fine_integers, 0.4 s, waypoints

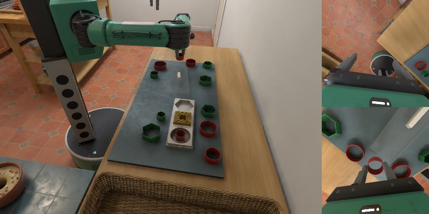R 595 -165 900, 0 -1 -100, -92 -38 0, 49. L 602 294 1080, 0 0 -100, 0 -100 0, 110. Base. Camera 42 -1161 1448, 29 69 -66, 92 -39 0
59547,-16464,90020,26055,-17431,102,4887,60222,29431,107963,31396,1,-37,11000,0,0,0

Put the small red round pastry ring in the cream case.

53210,-29304,90449,26025,-17436,68,4295,60198,29350,107999,31405,2,-37,11000,-1,0,0
